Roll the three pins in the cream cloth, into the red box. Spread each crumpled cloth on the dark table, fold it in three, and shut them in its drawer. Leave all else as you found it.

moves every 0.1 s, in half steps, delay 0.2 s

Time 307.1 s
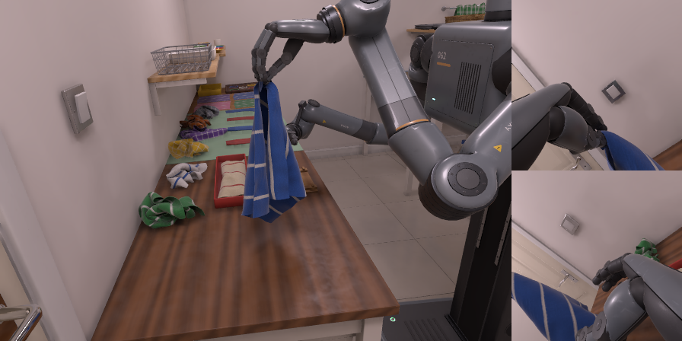C524 R512583483507500400400500493069t517504623i527590625m506590624r483591621e622602530 L502525421443582496582557506000t516462625i524447626m506449625r487452621e576568372

R502500502498500500500e497464574
R500500500e493460570
Re489458566
Re485456561
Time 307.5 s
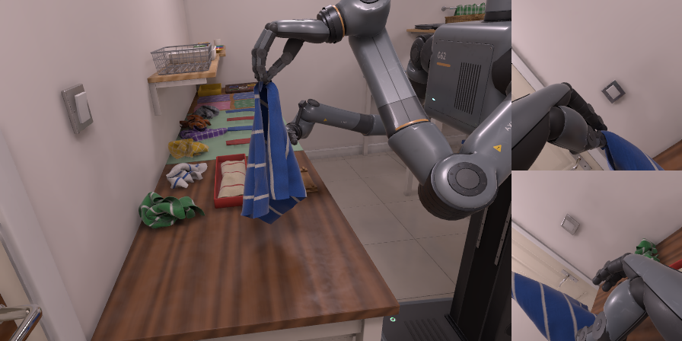C524 R512583483507500400400500493069t517504623i527590625m506590624r483591621e622596545 L502525421443582496582557506000t516462625i524447626m506449625r487452621e576568372

R502500500e484454555
Re482454549
R502500496502502500500t500507500i499495500m500494500r500495500e488462538 L500498500500496500500
R507500486502506500500t500512500i499489500m500489500r501490500e499478522 L500498498500492500500
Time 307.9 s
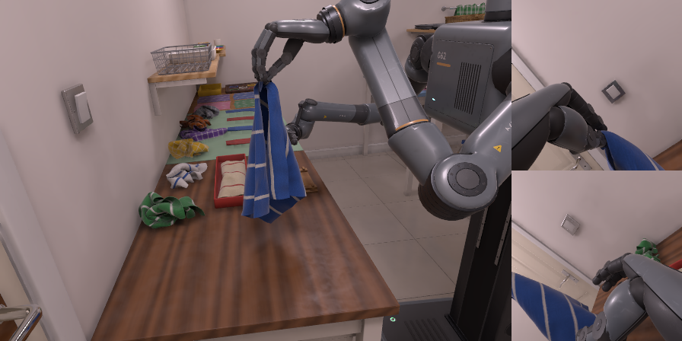C524 R512583483507499400400500493069t517504623i527590625m506590624r483591621e619586559 L502525421443582496582557506000t516462625i524447626m506449625r487452621e576568372

R513500477500510500500t500502500i500498500m500496500r501493500e507488512 L500496496500488500500
R517500473498512500500t500508500i500497500m500499500r501494500e509486512 L500496494500484500500
R517498471500512502500t500501500i500498500m500498500r500498500 L502494496500482500500
R517498469500514500500t500504500i500495500m500495500r500496500 L500496496500482500500
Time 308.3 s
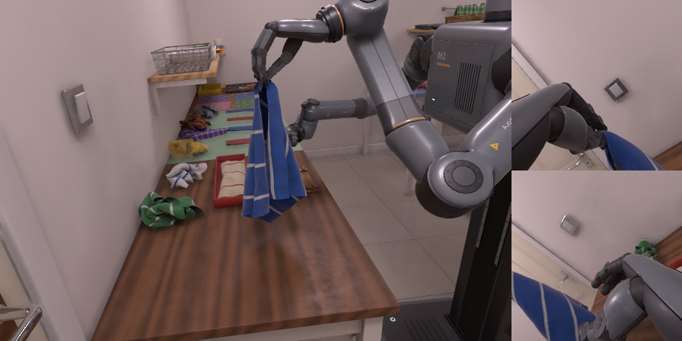C524 R513583480503500400400500497054t517512623i527582625m506582624r484583621e619580565 L502525421444582493582557510000t516462625i524447626m506449625r487452621e574567373

R518498463500514500500i500495500m500495500 L500496496500480500500
R520496461498514502500t500509499i500495499m500498499 L500496496500480500500
R520496463498516502500t500501500i500498500m500499500 L500496494498478500500
R520500465500518500500t500506500i500496500m500497500 L498494494498478500500e484478507
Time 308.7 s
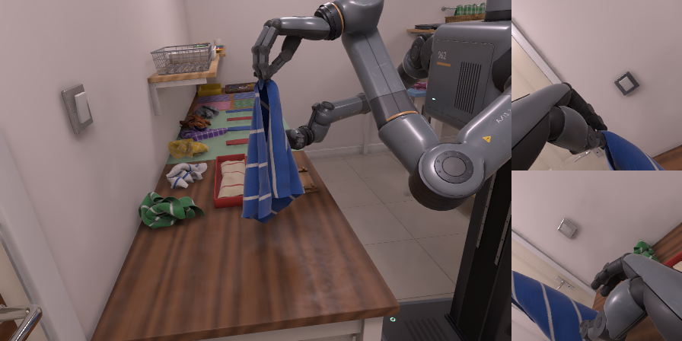C524 R516583474494500400400500506049t517515623i527580625m506579624r485579621e617572570 L502524419445582486580557520000t516462625i524447626m506449625r487452621e572565375

R518502465502518500500t500497501i500501501m500500501 L498494494500478500500
R520500463500518500500i500501500 L500494494500478502500
R520498461500518500500t500496500i500502500m500501500 L500492496500478502500e490510550
R520500461500516500500 L500492494500478500500e496536584
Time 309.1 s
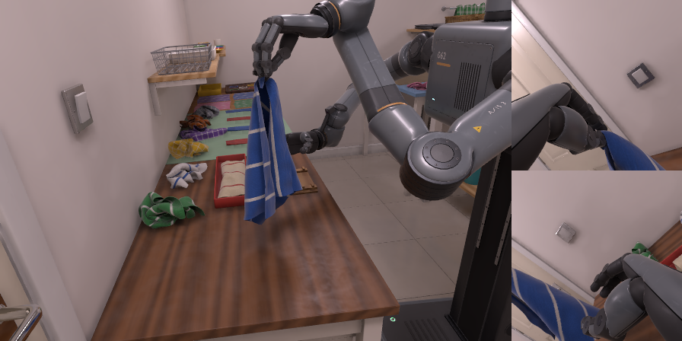C524 R520583465480499402402499520040t517520623i526575625m506577624r485578621e605560574 L502523418448582476575557534000t516462625i524447626m506448625r487452621e568561378

R520500461500516500500 L500496494500478500500e500532584
R520500463500516498500 L498498496500478500500e501520570
R520498463500516500500 L498496494500478500500e499510558
R520498463500516500500 L500496494500480500500e500504550
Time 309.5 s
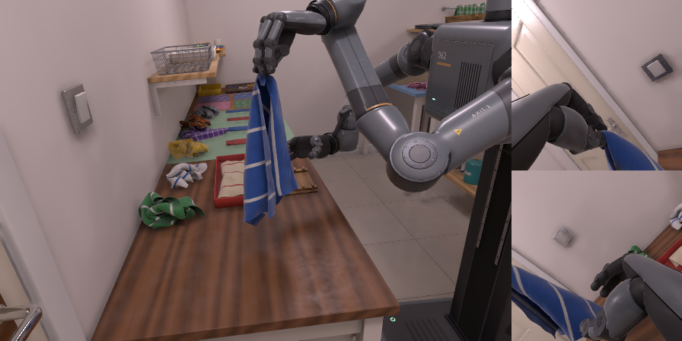C524 R524583458469499405405499531045t517516624i526577625m506578624r485578621e601564570 L502521416452582469569557544000t516462625i524447626m506448625r487452621e567565391

R518498465500514500500 L500494494500480500500e500502542
R515498469500512500500 L500494494500482500500e500500536
R513500473500512500500e506542466 L498496496500484502500e501498530
R513500475500512500500e508538466 L498496496500486502500e501498526
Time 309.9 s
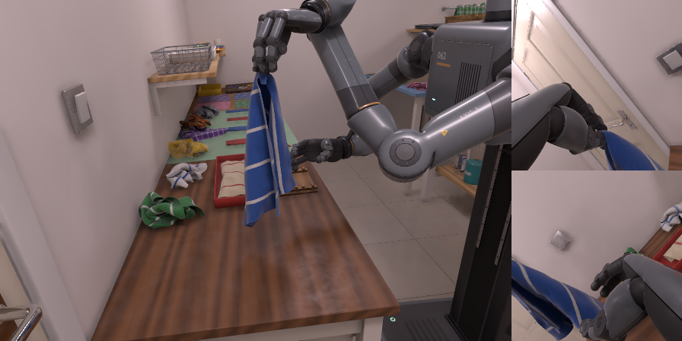C524 R528583449456500410410500544045t517516624i526577625m506578624r485578621e599573564 L502521415458582461560557556000t516462625i524447626m506448626r487452621e567566403

R511500480500508500500 L500496498500490500500
L502498498498494500500
hold
L500502500500500500500
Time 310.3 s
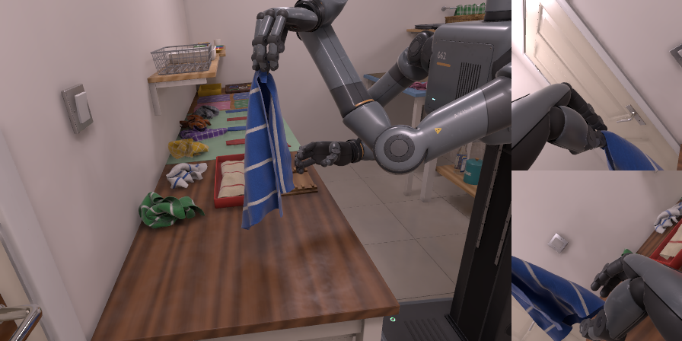C524 R530583444449500414414500551045t517516624i526577625m506578624r485578621e600580557 L502520414462582457554557561000t516462625i524447626m506448626r487452621e567565408

hold
hold
hold
hold
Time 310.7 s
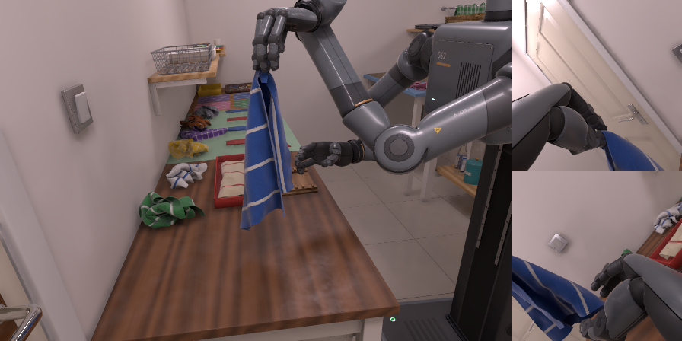C524 R530583444449500414414500551045t517516624i526577625m506578624r485578621e600581557 L502520414463582456554558562000t516462625i524447626m506448626r487452621e567565408

hold
hold
hold
hold
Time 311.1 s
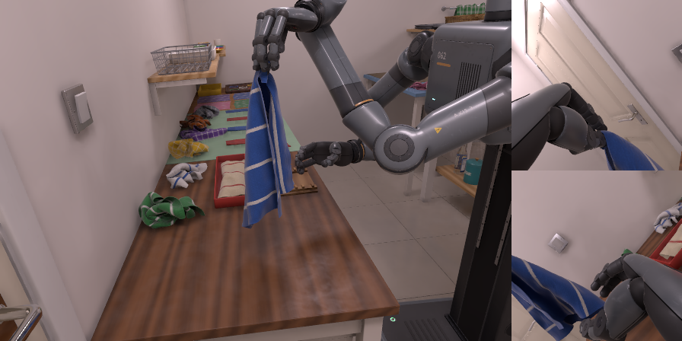C524 R530583444449500414414500551045t517516624i526577625m506578624r485578621e600581557 L502520414463582456554557562000t516462625i524447626m506448626r487452621e567565408

hold
hold
hold
hold
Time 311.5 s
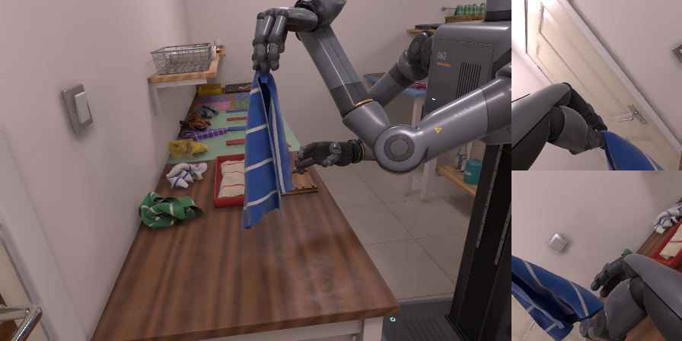C524 R530583444449500414414500551045t517516624i526577625m506578624r485578621e600581557 L502520414463582456554557562000t516462625i524447626m506448626r487452621e567565408

hold
hold
hold
hold
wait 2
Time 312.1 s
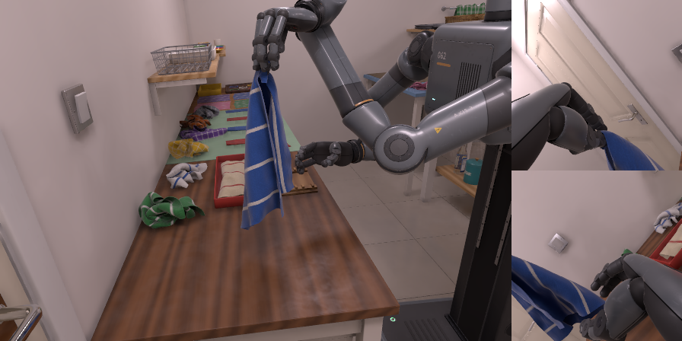C524 R530583444449500414414500551045t517516624i526577625m506578624r485578621e600581557 L502520414463582456554558562000t516462625i524447626m506448626r487452621e567565408

hold
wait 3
R500500498t500501500i500499500r500499500
R501498488500502500500t500506500i499495500m500495500r500495500
R501496478500504500500r500495500
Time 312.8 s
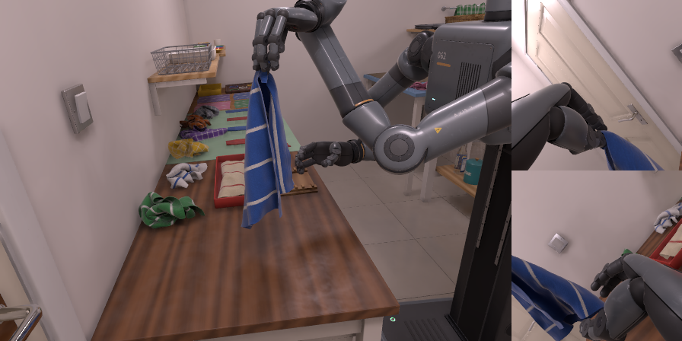C524 R530583444449500414414500551045t517516624i526577625m506578624r485578621e600581557 L502520414463582456554557562000t516462625i524447626m506448626r487452621e567565408

R501496472500504500500i499495500m500495500r501494500
R499496470500504500500t500504500i500495500m500495500r501494500
R499496468500504500500t500504500m500495500
R498496466t500501500i500499500m500499500
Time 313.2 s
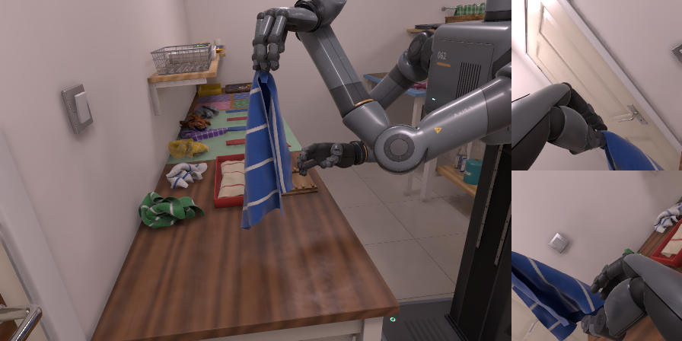C524 R530582440447500415415500553035t517521624i526572625m506573624r485573621e598584553 L502520414463582456554558562000t516462625i524447626m506448626r487452621e567565408

R494496466500502500500t500506499i500495499m500498500
R493494468500504500500t500501500i500499500m500499500
R491496468t500505499i500497499m500498499
R491496468500502500500t500499500i500502500m500500501
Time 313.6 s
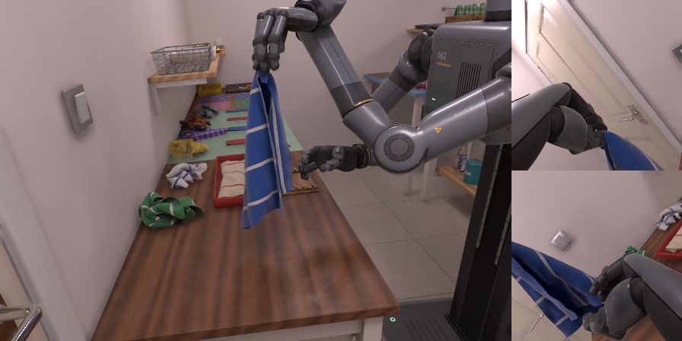C524 R529581432445500416416500555025t517526623i525567624m506568624r486568621e596587545 L502520414463582456554558562000t516462625i524447626m506448626r487452621e567565408

R487498471m500501500
R485498473
R479496473
R475496475
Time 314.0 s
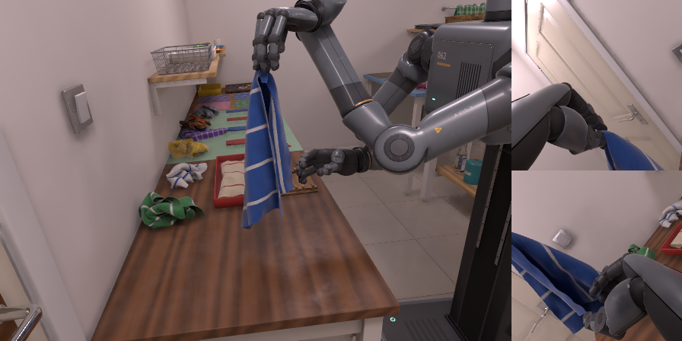C524 R527581425444500417417500556026t517526623i525568624m506568625r486568621e593590538 L502520414463582456554558562000t516462625i524447626m506448626r487452621e567565408

R471498477
R471500479
R473500479e477492477
R475500481
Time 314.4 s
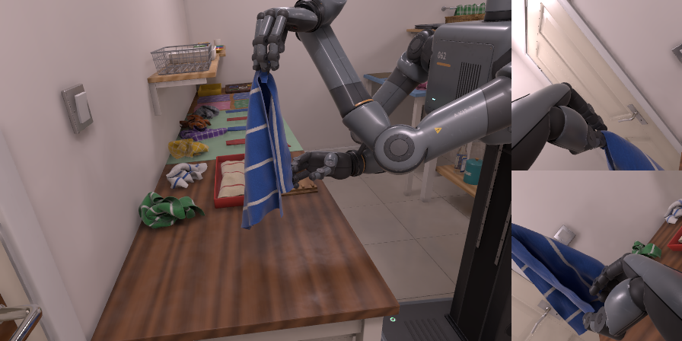C524 R521580420444499417417500556026t517526623i525568624m506569624r486568621e589590532 L502520414463582456554558562000t516462625i524447626m506448626r487452621e567565408

R477498481
R479498483
R481500485
R485500487
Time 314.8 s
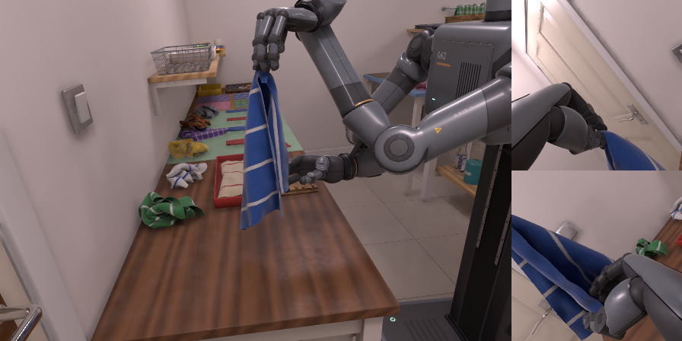C524 R516580416444499417417500556026t517526623i525568624m506569624r486568621e585589527 L502520414463582456554558562000t516462625i524447626m506448626r487452621e567565408

R490500494
hold
R500500500
hold
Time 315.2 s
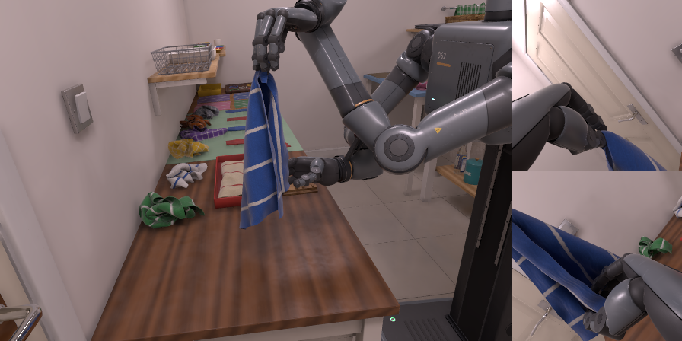C524 R513580413444500417417500556026t517526623i525568624m506569624r486568621e584588524 L502520414463582456554557562000t516462625i524447626m506448626r487452621e567565408

hold
hold
hold
hold
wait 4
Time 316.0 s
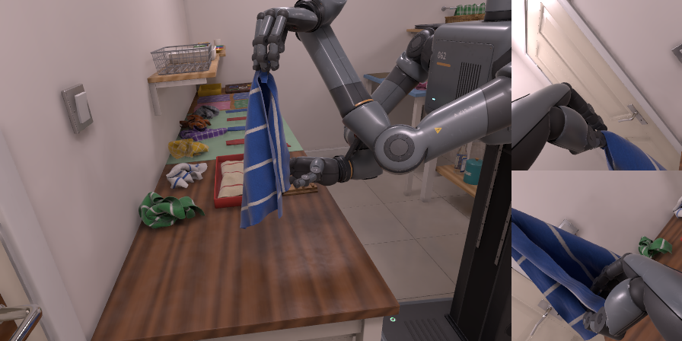C524 R513580413444500417417500556026t517526623i525568624m506569624r486568621e584588524 L502520414463582456554557562000t516462625i524447626m506448626r487452621e567565408

hold
hold
hold
Rt500504500i500496500m500496500r501494500
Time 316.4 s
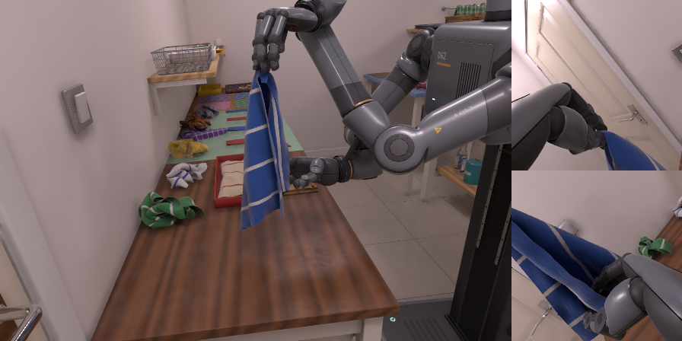C524 R513580413444500417417500556026t517526623i525568624m506569624r486568621e584588524 L502520414463582456554557562000t516462625i524447626m506448626r487452621e567565408

hold
Ri500496500m500496500r501494499
Rt500503500i500496500m500496500r501494499
Ri500496500m500496500r500494500
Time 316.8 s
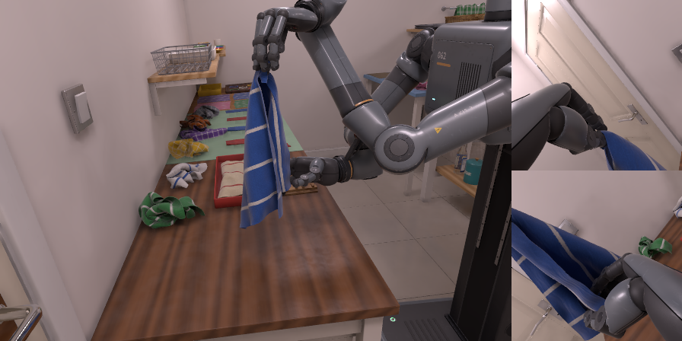C524 R513580413444500417417500556020t517529623i525565624m506565624r486563621e584588524 L502520414463582456554557562000t516462625i524447626m506448626r487452621e567565408

Rt500503500i500496500m500496500
Rt500503500i500496500m500496500r500495500
Rt500503500i500496500m500495500r500495500
Rt500503500i500496500m500495500r500495500
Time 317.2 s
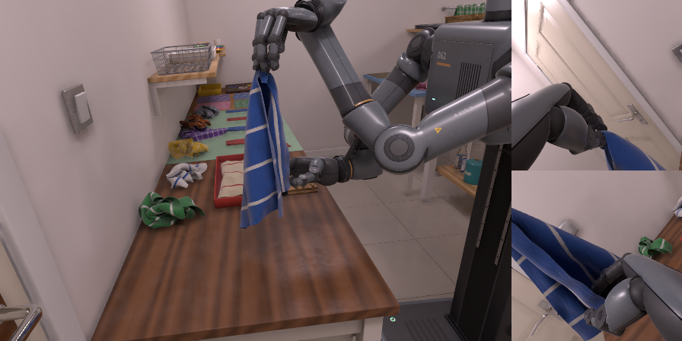C524 R513580413444500417417500556012t517532623i525560624m506560624r487557621e584588524 L502520414463582456554557562000t516462625i524447626m506448626r487452621e567565408

Rt500503500i500495500m500495500r500495500
Rt500503500i500495500m500495500r500495500
Rt500503500i500495500m500495500
Rt500504501i500495500m500495500
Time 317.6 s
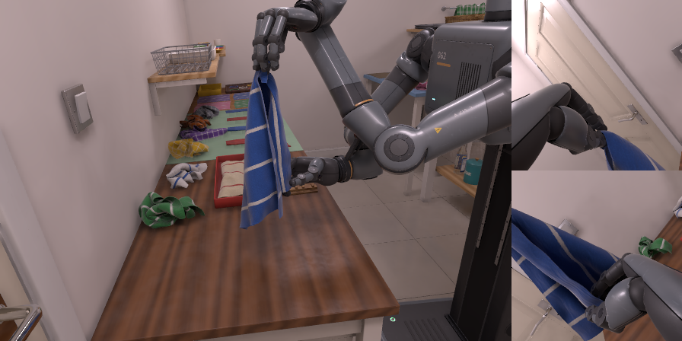C524 R513580413444500417417500556003t517536623i524555625m506554625r487550621e584588524 L502520414463582456554557562000t516462625i524447626m506448626r487452621e567565408

Rt500504500i500495499m500495500
Rt500506500
Rt500504499i500497499m500499499
Rt501514495i499492497m500496497
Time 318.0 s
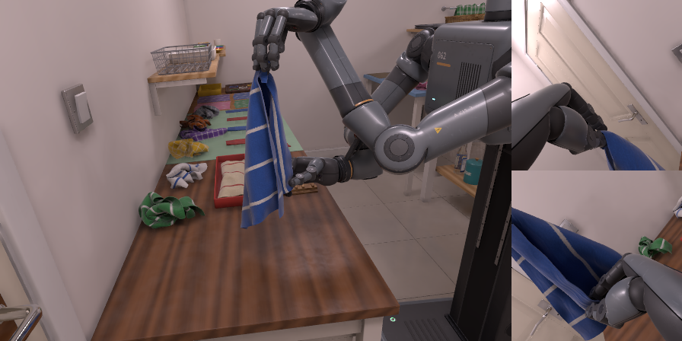C524 R513580413444500417417500556000t517537624i524552625m506550625r487548621e584588524 L502520414463582456554557562000t516462625i524447626m506448626r487452621e567565408

Rt502524491i499486495m500492496
Rt504530487i499482492m500490495
hold
hold
hold
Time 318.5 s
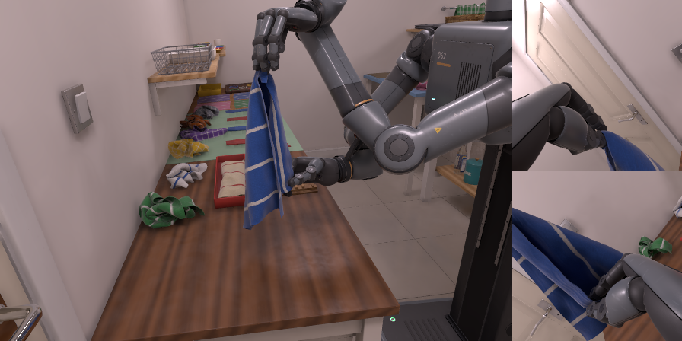C524 R513580413444500417417500556000t517539624i524551625m506549625r487548621e584588524 L502520414463582456554557562000t516462625i524447626m506448626r487452621e567565408

hold
hold
hold
hold
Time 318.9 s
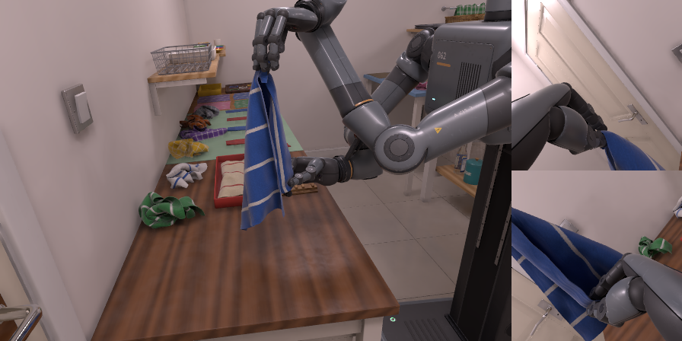C524 R513580413444500417417500556000t517539624i524551625m506549625r487548621e584588524 L502520414463582456554557562000t516462625i524447626m506448626r487452621e567565408

hold
hold
hold
hold
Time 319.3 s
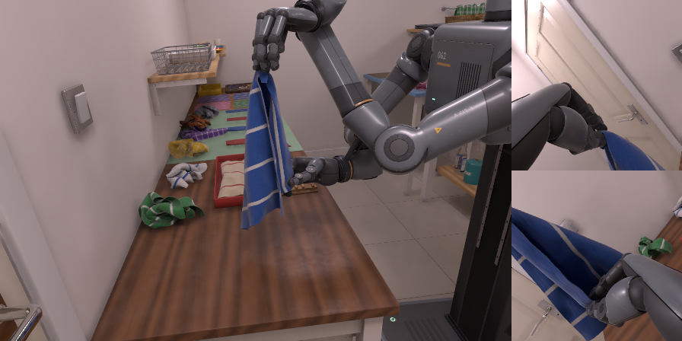C524 R513580413444500417417500556000t517539624i524551625m506549625r487548621e584588524 L502520414463582456554557562000t516462625i524447626m506448626r487452621e567565408

hold
hold
Re488490503
Re464468508
Re446450510
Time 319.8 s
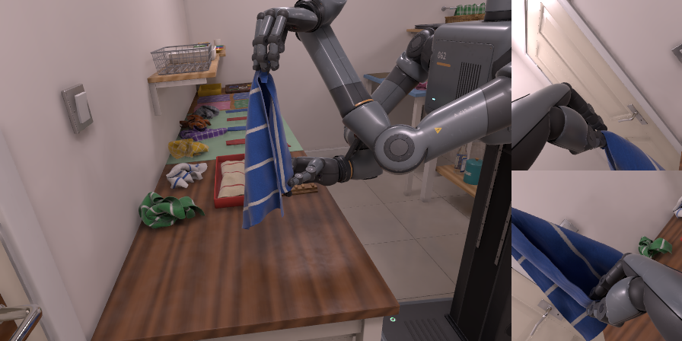C524 R513580413444500417417500556000t517539624i524551625m506549625r487548621e584588524 L502520414463582456554557562000t516462625i524447626m506448626r487452621e567565408

R500500500e442442507
Re444440501
Re448438498
Re452436494 L500498500
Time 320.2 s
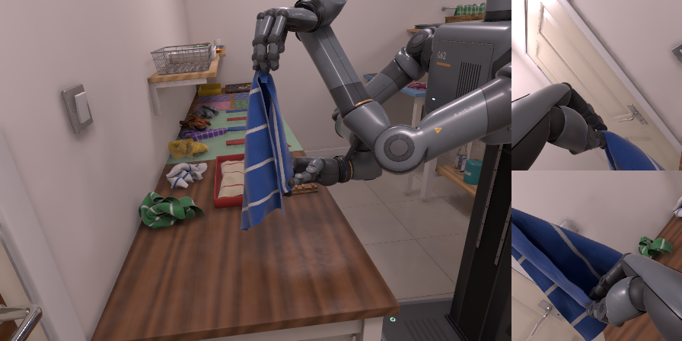C524 R513580413444499417417500556000t517539624i524551625m506549625r487548621e574579526 L502520414463582456554558562000t516462625i524447626m506448626r487452621e567565408

R498498502500496500500e460440498
R496500510500488500500e477454521 L500500498500504500500
R493500518502480500500e492466542 L500502498500510500500
R493498524502474500500e500468554 L502502498502512500500
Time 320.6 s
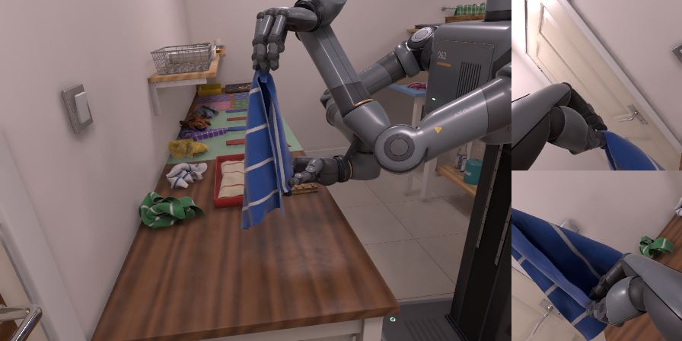C524 R513580414446499416416500554000t517539624i524551625m506549625r487548621e564566525 L502520414463582456554558561000t516462625i524447626m506448626r487452621e567565408

R491498526500472500500e504468554 L502502498502512500500
R491498524500472500500e506468550 L500504496500512500500
R491498524500472500500e506466548 L500504496500512500500
R491498526500472500500t504527488e510470548 L500504496500512498500
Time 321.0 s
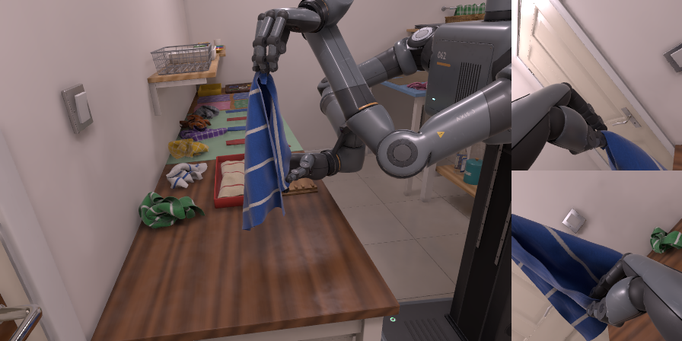C524 R511580418460500408408500540000t516540624i524551625m506549625r487548621e563559535 L502520414459582460559557558000t516462625i524447626m506448626r487452621e568568407

R489496528500472500500 L500504494500512498500
R487494527500472500500 L500504494502512500500
R487494525500472500500 L500506494502512500500t505468486
R489496526500474500500 L498508494500514500500
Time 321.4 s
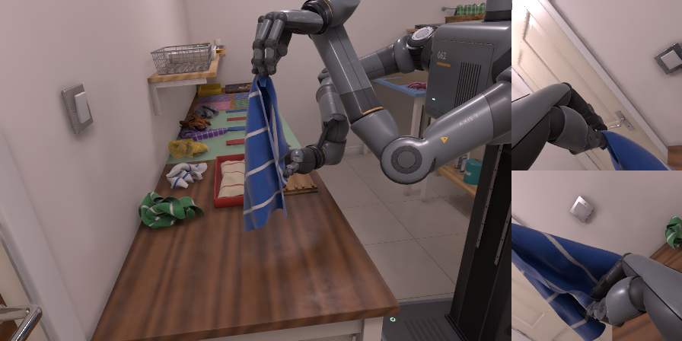C524 R510579424482499402402500518000t516540624i524551625m506549625r487548621e565553545 L502522413456583465565556551000t516462625i524447626m506448626r487452621e570570405

R487494525500474500500 L498506492500514500500
R487494525502476500500 L498506492500514498500
R489492524500480500500 L498508492500514498500
R489492522500482500500 L498508492502514500500
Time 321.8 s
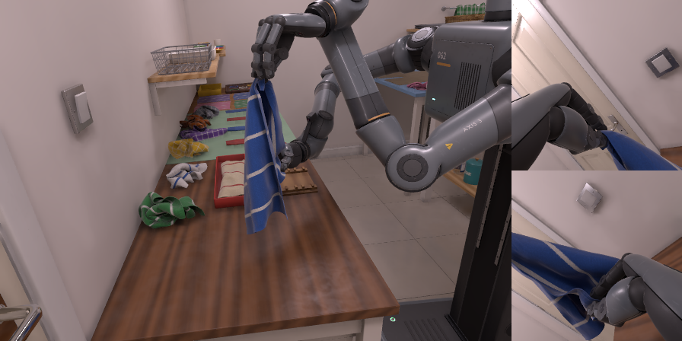C524 R507578429502500400400500498000t516540624i524551625m506549625r487548621e569551551 L501523411453583470570556545000t516462625i524447626m506448626r487452621e572573403

R489492520500486500500 L496510490502514500500
R491488518500488502500 L496508490500512500500
R487492525502496502500e561596487 L498510490500512498500e507508478
R482496533504502500500e536546498 L498510490500514498500e505506470
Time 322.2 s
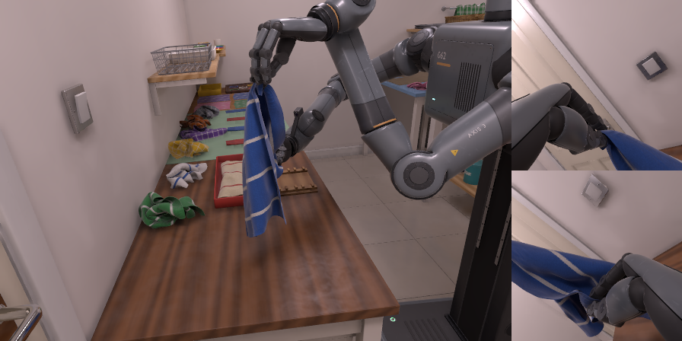C524 R506576433514500401401500486000t516540624i524551625m506549625r487548621e575560554 L501525410451583475574555539000t516462625i524447626m506448626r487452621e574576402

R485486525506502502500 L497510488500514498500e507508470
R485482521512502507500e493474516 L493512486502514498500e509508470
R485478519518500509500e497482512 L493514484502514498500e511508468
R485476519524502511500e500490508 L493516484500514498500e513510469
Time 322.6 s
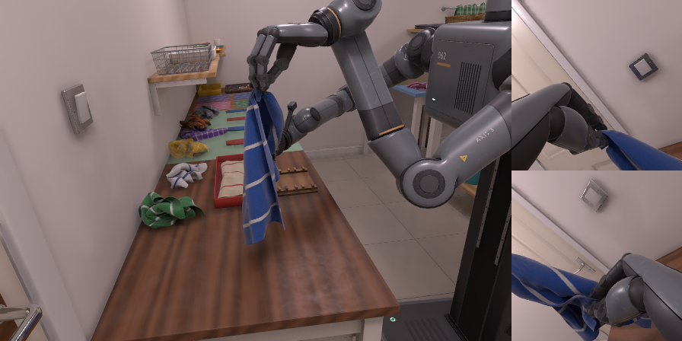C524 R502574440515504401401499485000t516540624i524551625m506549625r487548621e583570554 L500527407450584481579554530000t516462625i524447626m506448626r487452621e576578396

R485472519527502513500e500492506 L493516482500514498500e515510471
R485472519529502515500e498490506 L493514482500514498500
R485472517531504515500e492482506 L493516484500512498500
R485472515533504516500e486476505 L493516484500512500500
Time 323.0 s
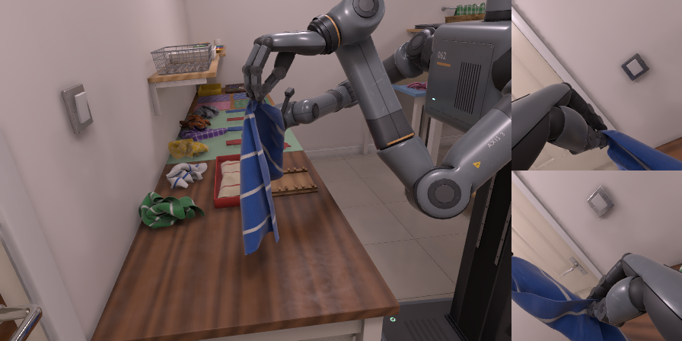C524 R499570444513521403401494485000t516540624i524551625m506549625r487548621e582567556 L498530404449585486582553523000t516462625i524447626m506448625r487452621e578580390

R485472513533502516500e484474503 L495516486500510500500
R487474511531502515500e484472503 L497516486500508498500
R492476508529502513500 L495514488500506498500
R494480508528504511500 L496514490500506500500
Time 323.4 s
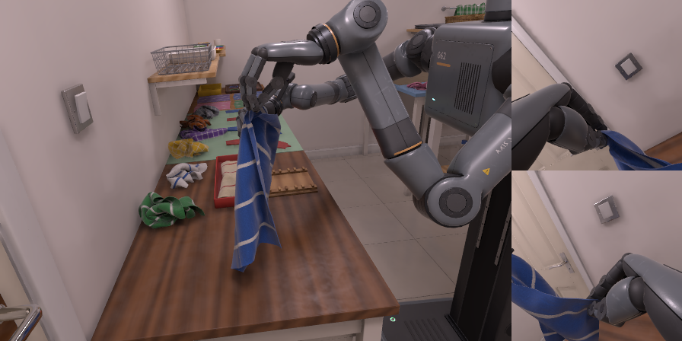C524 R496565447507545411402486485000t516540624i524551625m506549625r487548621e580563557 L496534401449585490584552516000t516462625i524447626m506448625r487452621e582582387

R494482508526504511500 L496514494
R494482506524504511500 L496514494500504500500
R496482504524506511500 L496514494500504498500
R496484504524508511500 L498514492
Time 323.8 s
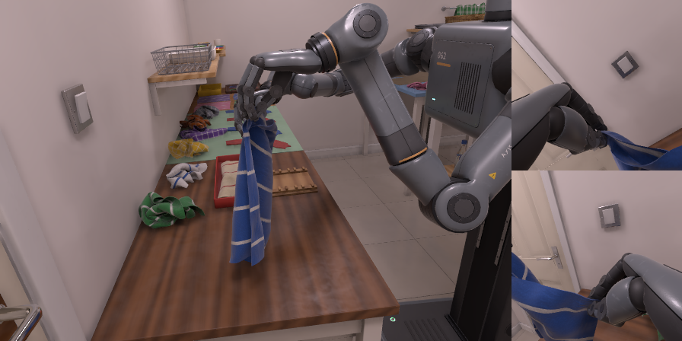C524 R493561450499565424403480484000t516540624i524551625m506549625r487548621e577557557 L495538399449586493585552512000t516462625i524447626m506448625r487452621e584584386

R496484504522508511500 L498512492500502500500
R496484502522508511500 L498512494500504500500
R496484502521508513500 L498512494
R496486502521508513500 L498512494500504498500
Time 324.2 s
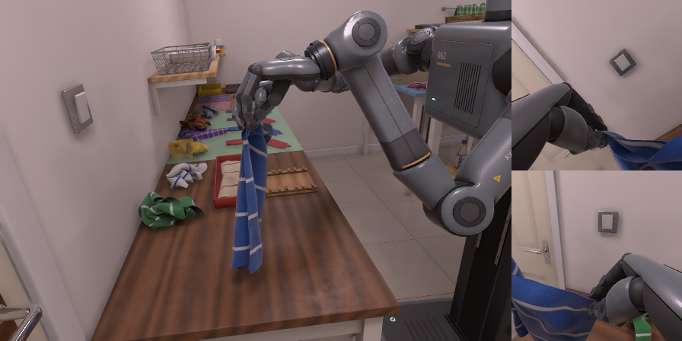C524 R492558451490575435404475486000t516540624i524551625m506549625r487548621e574554556 L495540397450586494585551511000t516462625i524447626m506448625r487452621e586586385

R498488504522510511500 L498512496
R498488502522510511500 L498510496500502500500
R498488502522510511500 L498510496
R498488500520510511500 L498510496500502500500
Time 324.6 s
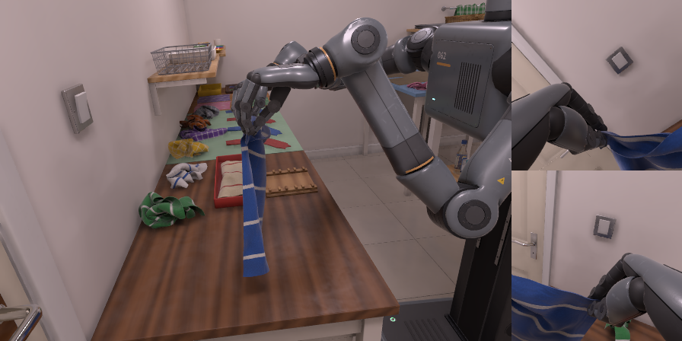C524 R491555452478584450406468488000t516540624i524551625m506549625r487548621e571551554 L494543396450587495586550508000t516462625i524447626m506448625r487452621e588587384

R500490500520510511500 L498510496
R500490500518510509500 L500510496500502500500
R500492500518510509500e485482485 L500510496
R500492500518510511500 L500508498
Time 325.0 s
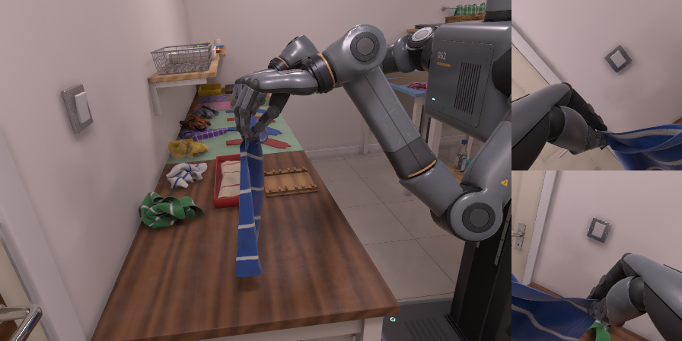C524 R490553453468588465408462490000t516540624i524551625m506549625r487548621e568548551 L494546395450587496586550507000t516462625i524447626m506448625r487452621e589588384

R500492498518510511500 L500508498
R500494498516510509500 L500508498
R500494498516510509500 L498508498500502500500
R500496498516510509500 L500506500
